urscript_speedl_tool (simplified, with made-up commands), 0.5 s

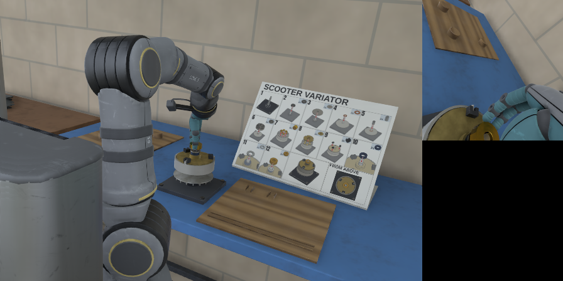R -13 325 911, 1 100 1, -4 -1 100, 34, tips 13 16 104, 21 61 105, 5 63 106. Base. Camera 456, 3 32 95, 100 -9 0

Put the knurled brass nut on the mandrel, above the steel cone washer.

speedl(in_tool([0.001, 0.001, -0.002, 0.00, 0.00, -1.83]), a=5)
rq_move(144)
set_thumb([0.000, 0.000, 0.000])
set_index([0.000, 0.000, 0.000])
set_middle([0.000, 0.000, 0.000])
set_base([0.000, 0.000, 0.000])
